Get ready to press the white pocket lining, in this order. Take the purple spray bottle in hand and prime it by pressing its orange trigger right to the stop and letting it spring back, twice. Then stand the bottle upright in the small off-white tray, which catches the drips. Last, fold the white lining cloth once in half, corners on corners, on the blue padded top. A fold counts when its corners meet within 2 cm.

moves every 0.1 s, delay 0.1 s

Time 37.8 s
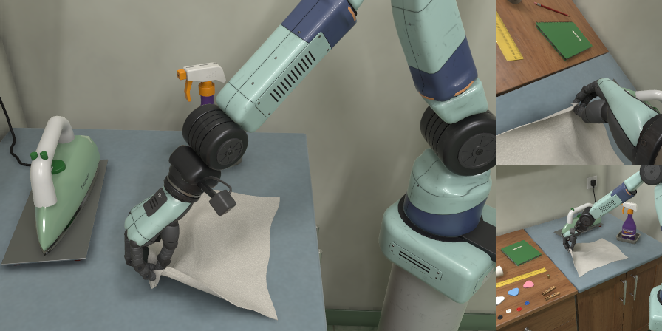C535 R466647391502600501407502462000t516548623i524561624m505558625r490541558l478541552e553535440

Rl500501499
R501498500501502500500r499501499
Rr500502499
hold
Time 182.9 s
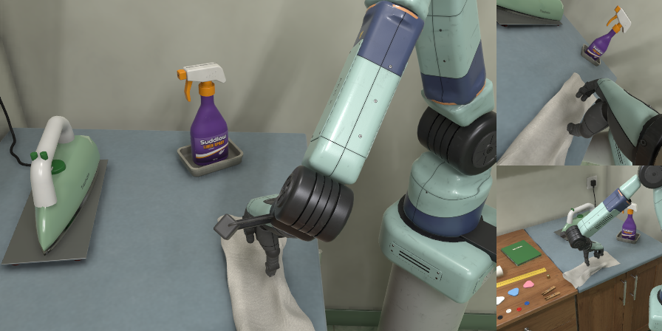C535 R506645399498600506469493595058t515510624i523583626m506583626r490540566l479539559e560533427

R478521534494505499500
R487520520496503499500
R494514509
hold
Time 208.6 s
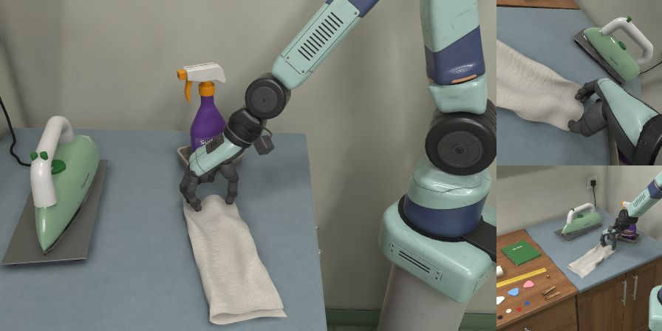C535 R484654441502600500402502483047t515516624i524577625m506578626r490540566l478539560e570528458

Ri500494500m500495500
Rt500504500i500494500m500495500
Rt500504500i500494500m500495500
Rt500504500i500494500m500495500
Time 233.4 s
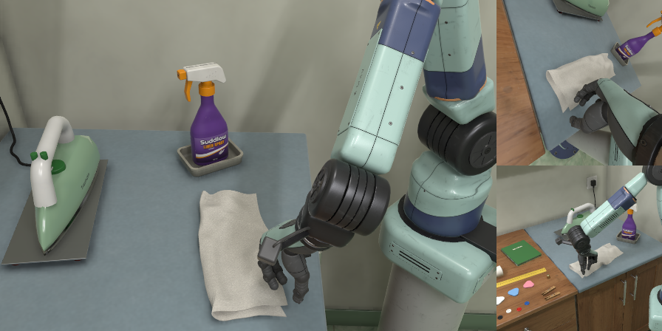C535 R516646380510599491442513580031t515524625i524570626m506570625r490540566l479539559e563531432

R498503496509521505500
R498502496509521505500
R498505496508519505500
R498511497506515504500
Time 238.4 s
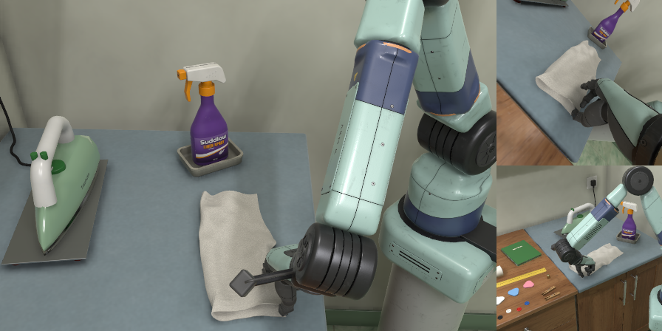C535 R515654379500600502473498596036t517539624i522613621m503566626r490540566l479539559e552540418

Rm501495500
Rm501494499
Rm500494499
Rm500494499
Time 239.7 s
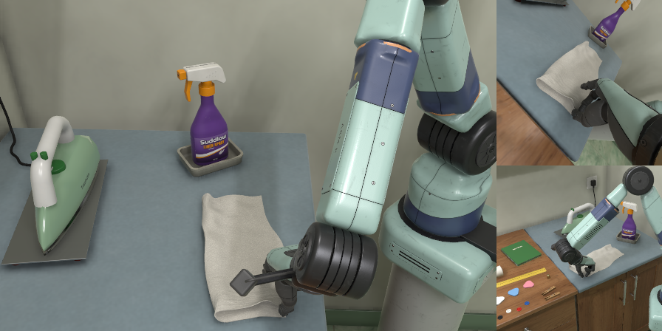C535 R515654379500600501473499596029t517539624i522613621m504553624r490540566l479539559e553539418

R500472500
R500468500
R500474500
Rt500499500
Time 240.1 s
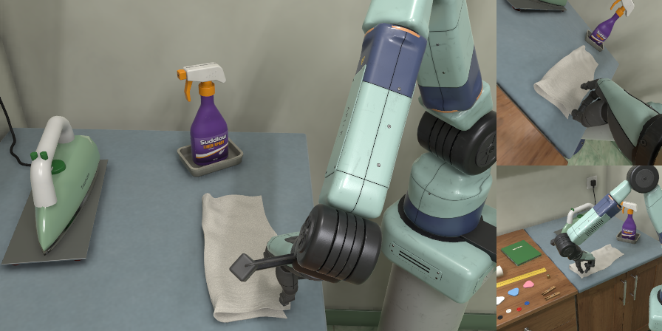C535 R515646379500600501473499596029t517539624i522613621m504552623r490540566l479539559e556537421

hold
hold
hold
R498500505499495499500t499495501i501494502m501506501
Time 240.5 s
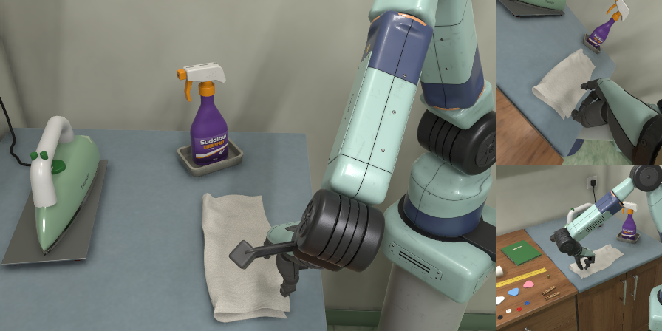C535 R515643379500600501473499596030t517538624i522613621m504552623r490540566l479539559e558536422

R496499510498490498500t498473500i502473505m502530502
R493499517497485497500i502474504
R491498520496481496500
R491499523496479495500i500493499m501508500
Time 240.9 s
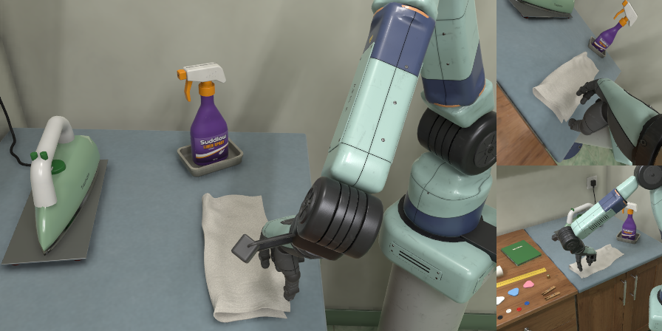C535 R513643383503600499460502592055t515514624i524586626m506581625r490540566l479539559e561533427

R490498523496477495500i500497499
R490499523496477495500
R490499523496477495500
R490499523496478495500
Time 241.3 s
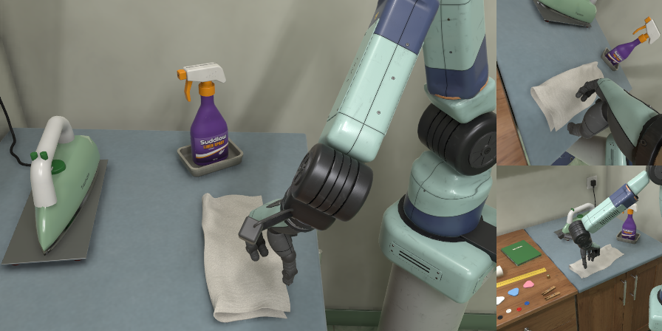C535 R511642389509600496441509580057t515511624i524583625m506583626r490540566l479539559e565530433

R490498523495478495500
R490498523495478495500
R490498524495477495500
R489499523496477495500
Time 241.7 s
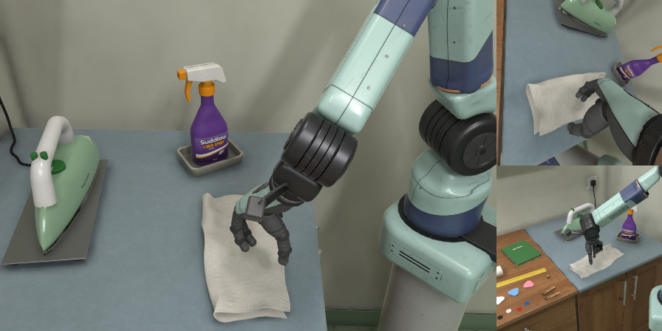C535 R507642397517598493422518560057t515511624i524583625m506583626r490540566l479539559e573527441

R490499523496477495500
R490499523496477495500
R490499523495478495500
R490499523495478495500
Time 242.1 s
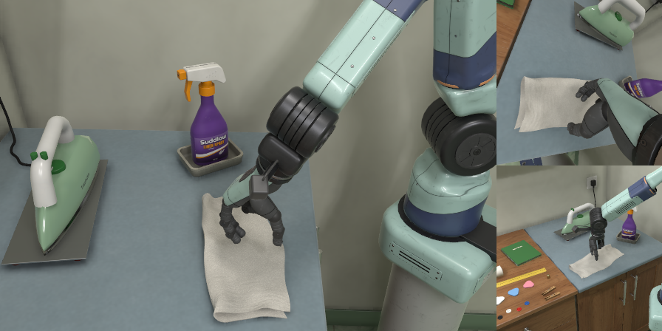C535 R504642405525597494410525537057t515511624i524583625m506583626r490540566l479539559e578526446

R490501522495478496500
R492511518496482497500
R494521513497487498500
R497527507499492498500
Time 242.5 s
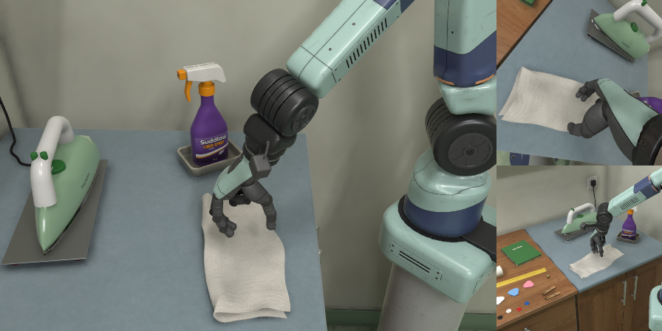C535 R502644411530595495406530516057t515511624i524583625m506583626r490540566l479539559e577526449

R499524504
R500516501
hold
hold
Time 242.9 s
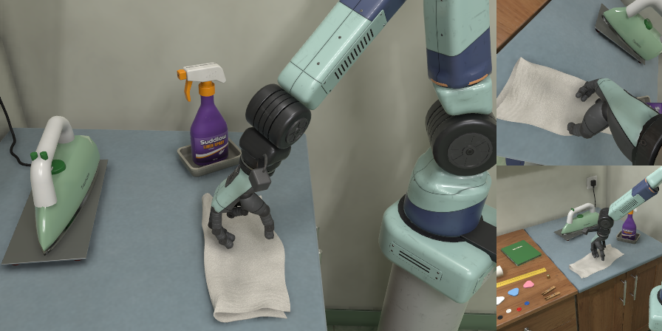C535 R501650412531595496406531513057t515511624i524583625m506583626r490540566l479539559e572527449

R500501500
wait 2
R500501500
R499502500
R496503500
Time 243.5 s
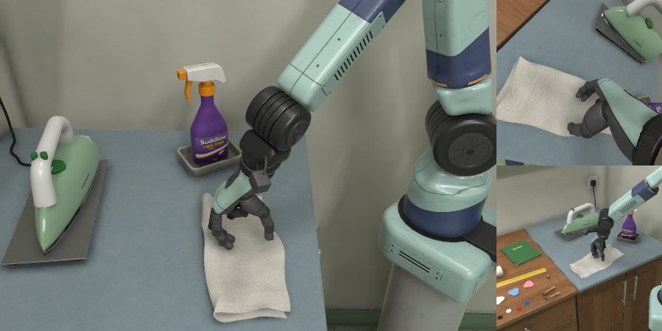C535 R501651412531595496406531513057t515511624i524583625m506583626r490540566l479539559e571527449

R492502499
R488501499
R487500499
R490500499
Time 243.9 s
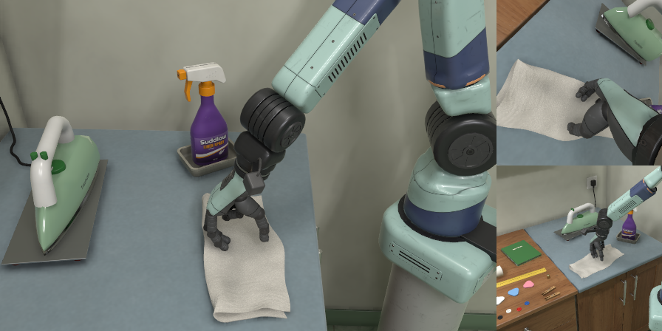C535 R498651412531595496406531513057t515511624i524583625m506583626r490540566l479539559e568528449

hold
hold
hold
hold
R500491500t500488500i500511500m500511499
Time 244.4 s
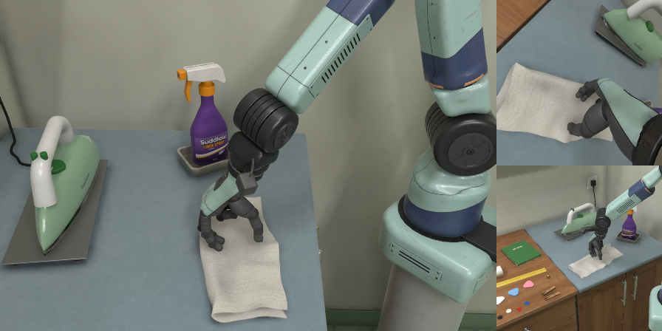C535 R497651411531595496406531513057t515511624i524583625m506583626r490540566l479539559e567529450

R501481502500500501500t500486500i500513500m500513499
R504469508500497502500m500511500
R509464517499494504500m500505500
R516470532499489506500
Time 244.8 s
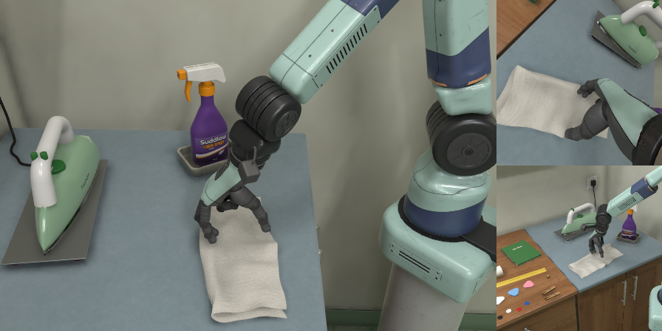C535 R497645413530595496405530511082t515498624i524595625m506595625r490540566l479539559e572527450

R522479542498484508500
R524488547499482509500
R524492546499483510500
R523494545499484509500
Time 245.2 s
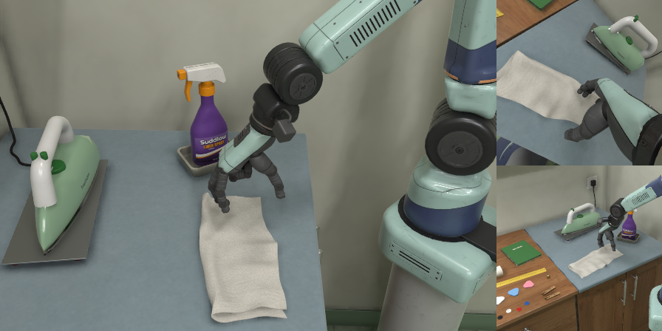C535 R504638426522598499403522495084t515497624i524596625m506596625r490540566l479539559e591524449

R522494545499484509500
R522494545499483509500e532502486
R523494547499482510500
R524493548499481511500
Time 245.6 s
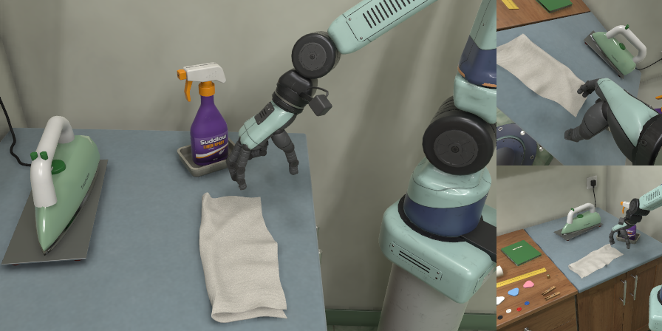C535 R512636442511599501404511475084t515497624i524596625m506596625r490540566l479539559e606524441

R522493544499483510500
R519494537499485509500
R512496524
R507498513
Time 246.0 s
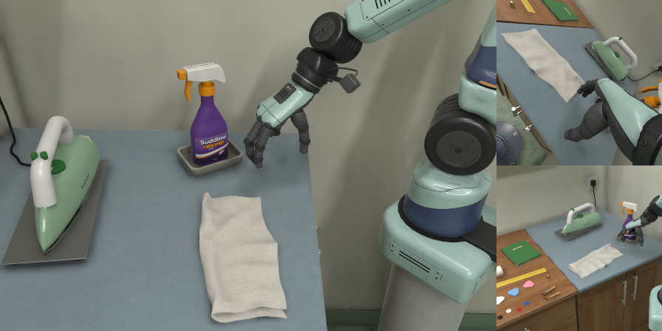C535 R517634454501600500408501460084t515497624i524596625m506596625r490540566l479539559e610524440

R502500505500498501500
hold
hold
R500500500
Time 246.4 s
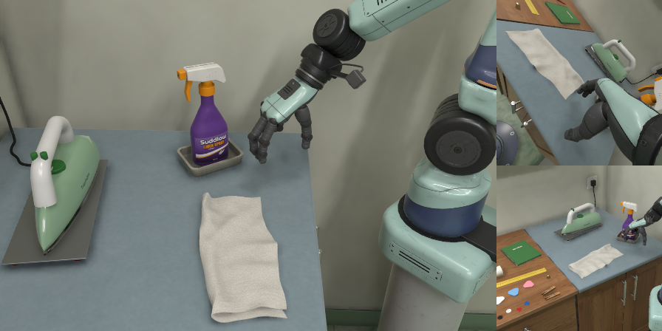C535 R518634456500600500409500458084t515497624i524596625m506596625r490540566l479539559e610524440

R499500500502499500500
R497501501506498502500
R495502502510497503500
R492503502514495505500
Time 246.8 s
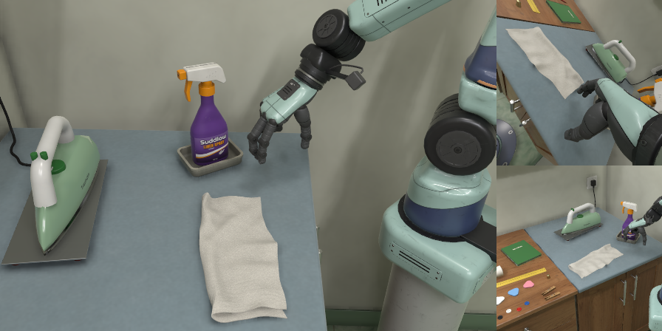C535 R517634457498600505410500456084t515497624i524596625m506596625r490540566l479539559e611524440

R490504503517494506500
R489504503519494507500
R490505504520494507500
R490505503520493508500
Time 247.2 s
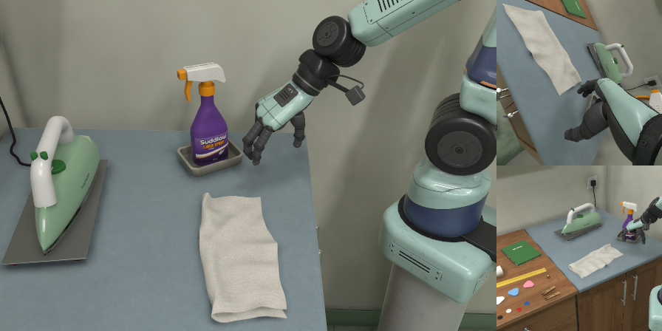C535 R514635458492597521413503451084t515497624i524596625m506596625r490540566l479539559e611525440

R489505503520493508500
R489505504520493507500
R490506504520494507500
R489506504520494507500
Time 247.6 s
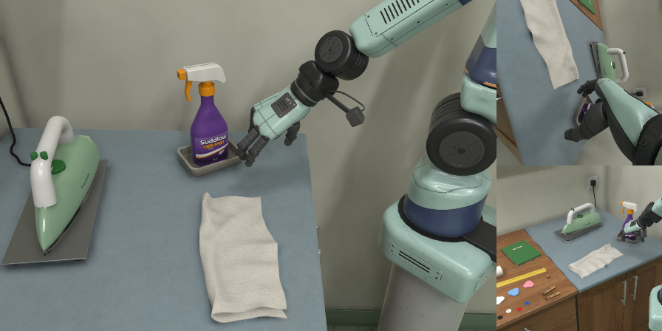C535 R510637460481589541416508446084t515497624i524596625m506596625r490540566l479539559e611525441

R490506504520494507500
R490507504520493507500e484498515
R490506505520493508500e480498513
R489507504521493508500
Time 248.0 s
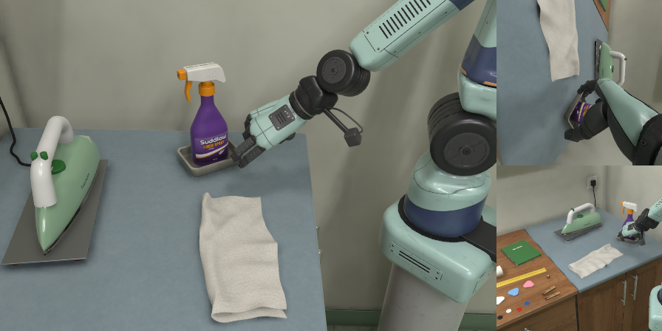C535 R506639463470574560420514442084t515497624i524596625m506596625r490540566l479539559e606524445

R489507504521493508500
R489507505520493507500
R489507505520493507500
R489507505520493507500
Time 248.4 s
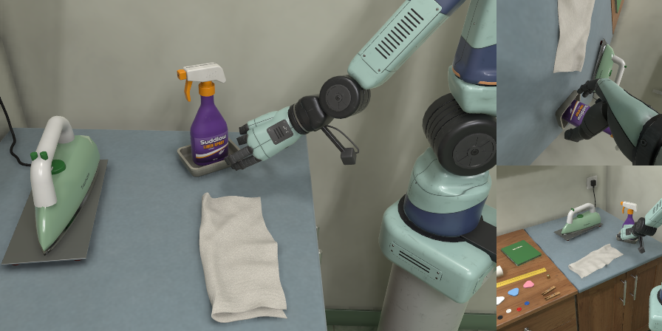C535 R502640465460556572423521440084t515497624i524596625m506596625r490540566l479539559e596523446

R489507505520493507500
R489508505520493507500
R491512505517494507500
R493519503513496505500
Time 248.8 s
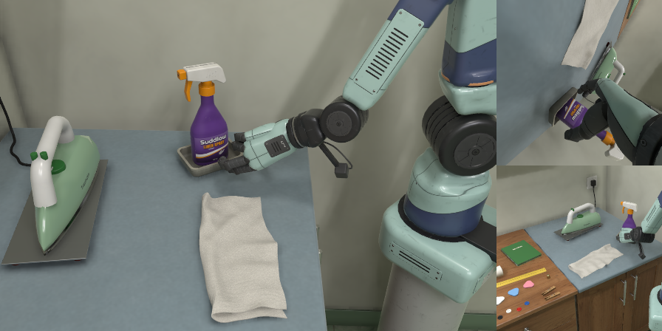C535 R498642467450536579425528440084t515497624i524596625m506596625r490540566l479539559e581525445

R496521502509497504500
hold
R499508500
hold
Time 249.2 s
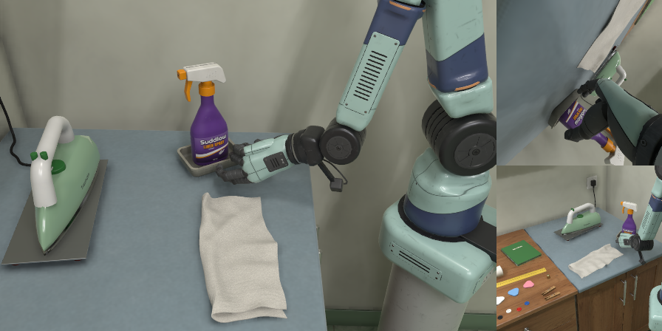C535 R497647467447528580426530440084t515497624i524596625m506596625r490540566l479539559e568528445

hold
hold
R498499497500496500500
R495497493500492500500
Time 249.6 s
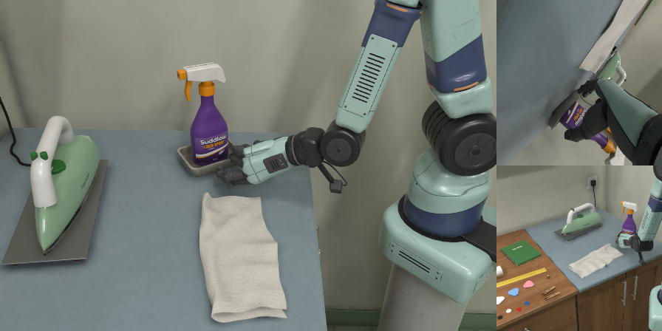C535 R497647467446528580426530440084t515497624i524596625m506596625r490540566l479539559e566529445

R492496489500487501500
R489494486500483501500
R487494484500480501500
R487494483500479502500
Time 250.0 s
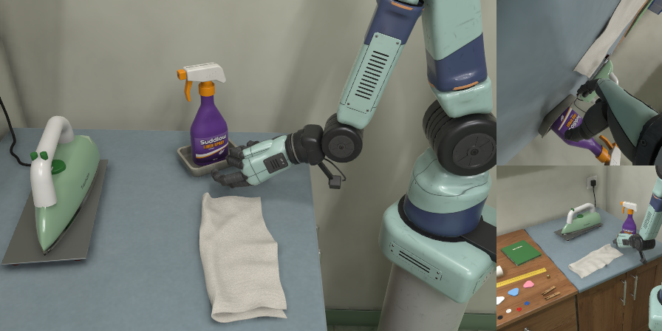C535 R493645463434527570437530428084t515497624i524596625m506596625r490540566l479539559e568528447

R487494482500478502500
R487494482500478502500
R486494484500478502500
R486496486500479501500
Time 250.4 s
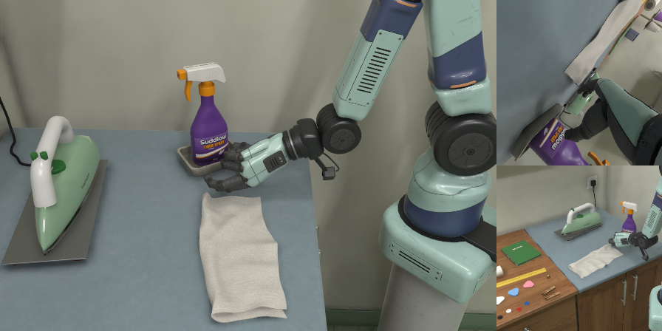C535 R488643456418525552455529415084t515497624i524596625m506596625r490540566l479539559e569528450

R486498488500479501500e492503509
R486499490500479501500e488505510
R486501493500478502500
R487502495501478502500
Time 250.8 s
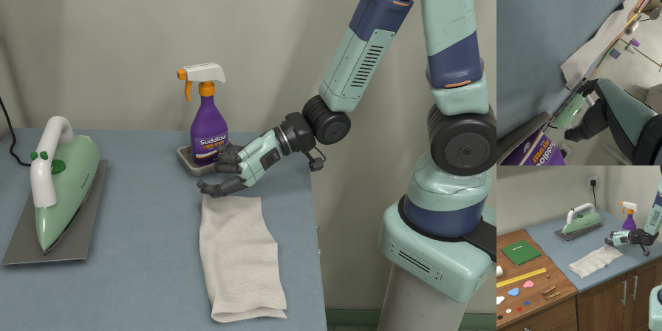C535 R483643452408524531476528407084t515497624i524596625m506596625r490540566l479539559e566529453

R486503496501478502500
R486503496500478501500
R486504497500479501500
R487503497500480501500
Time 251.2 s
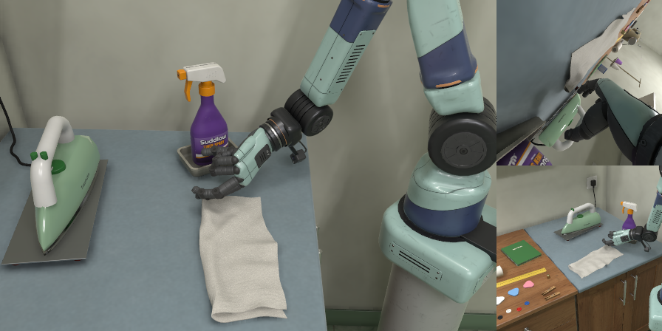C535 R478643450403522508498528404084t515497624i524596625m506596625r490540566l479539559e560532458

R488503497500482501500
R490502498500486501500
R494502498500491501500
R497501499
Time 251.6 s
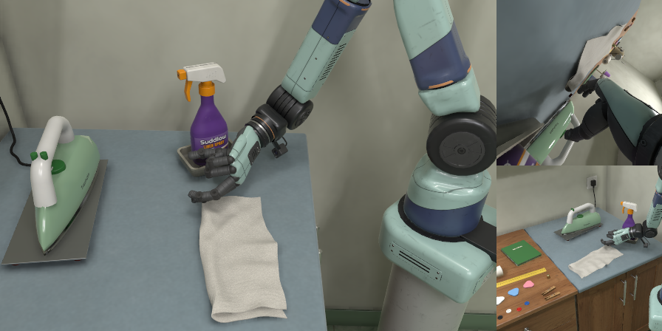C535 R475644448403521492514529405084t515497624i524596625m506596625r490540566l479539559e555535462

hold
hold
hold
R500495498499502496500
R500490496498504491500
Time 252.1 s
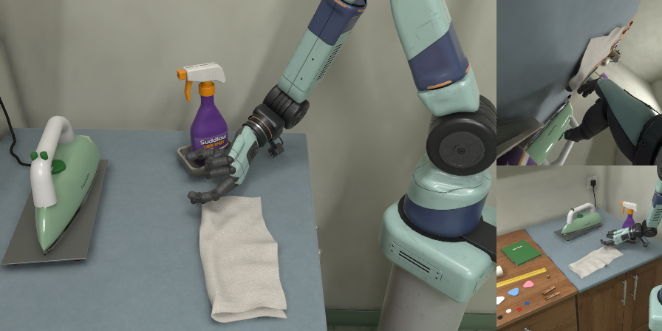C535 R475644448403521490516529405084t515497624i524596625m506596625r490540566l479539559e555535462

R501484493497507486500
R502482493496509482500
R506485494495511480500
R511490497494512479500
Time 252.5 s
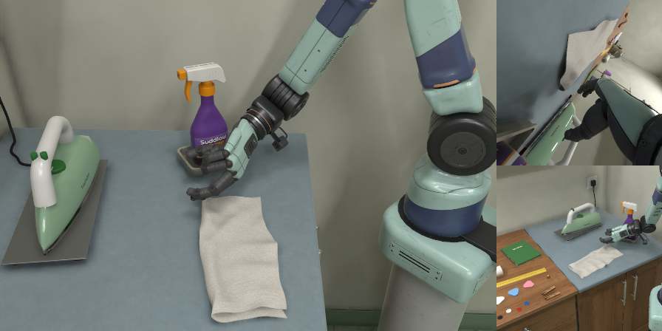C535 R475640446406535496512523404084t515497624i524596625m506596625r490540566l479539559e565530456

R515496499494512479500
R518500501494512479500
R520502503494512479500
R521503503495512478500
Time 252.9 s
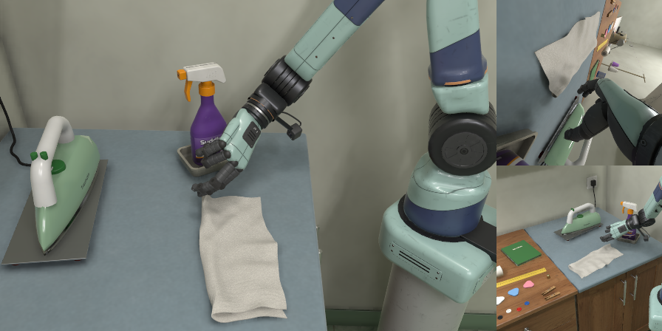C535 R479639446416554504505516401084t515497624i524596625m506596625r490540566l479539559e572527453

R521503503495512478500
R520504503495512478500
R520504504494512478500
R520504504494512479500
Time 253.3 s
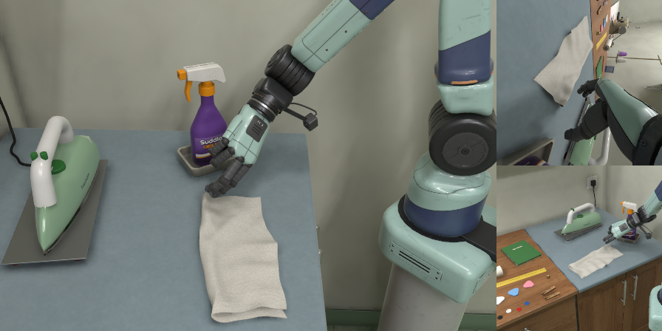C535 R488641448434575511494509401084t515497624i524596625m506596625r490540566l479539559e579525451

R520505504494512479500
R520505504494512478500
R520505504494512478500
R520505504494511478500
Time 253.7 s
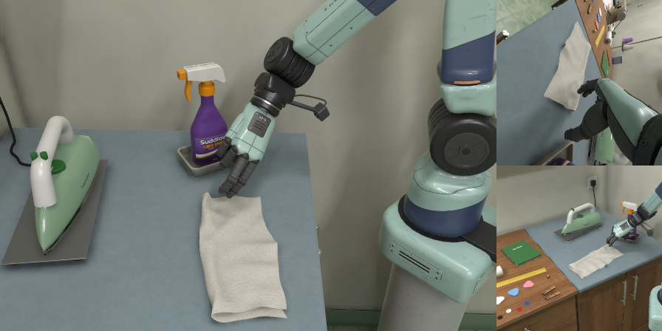C535 R494643449453587513484506401084t515497624i524596625m506596625r490540566l479539559e581525450

R520505504495511478500
R520505504495512478500
R519505504495512479500
R518506504495511479500
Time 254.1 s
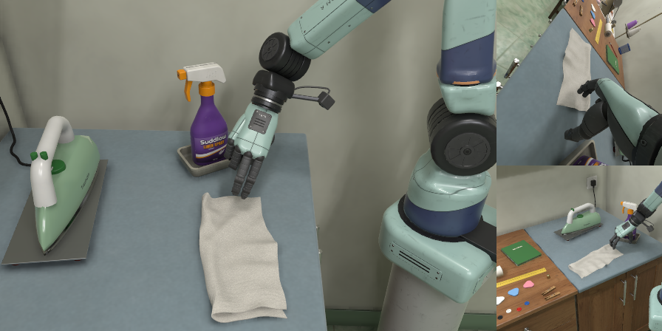C535 R502645450477597512473505404084t515497624i524596625m506596625r490540566l479539559e580525449

R516506504495510482500
R513505503496508485500
hold
R504501501
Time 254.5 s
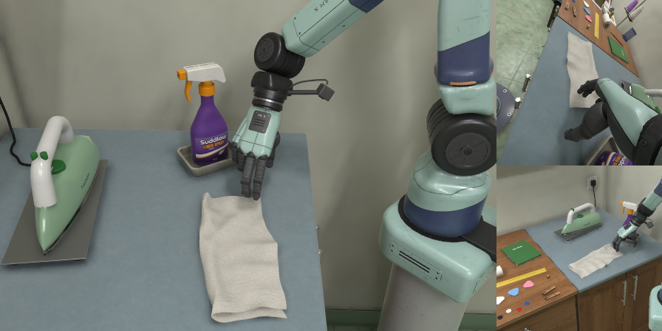C535 R508647451500600507462507408084t515497624i524596625m506596625r490540566l479539559e576526450

hold
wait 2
Rt505503501i500503500m500501500
Rt533522500i500512497m500510500r500499505l500500502
Rt555549488i502530487m499525499r498507531l500499513
